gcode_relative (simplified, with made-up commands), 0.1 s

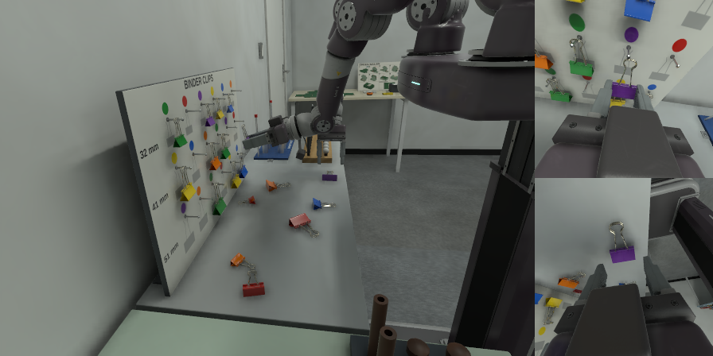R 294 -327 63, 0 43 -90, -100 2 0, 67. L 535 -159 180, 96 -1 -29, -1 -100 1, 41. Base. Camera 310 678 425, 19 -90 -39, -98 -19 -5

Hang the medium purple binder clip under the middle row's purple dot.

T1 G91 G1 X-0.3 Y-0.1 Z-1.2
T2 G91 G1 X3.9 Y0.9 Z0.0 A0.0 B0.0 C0.0 S30.4
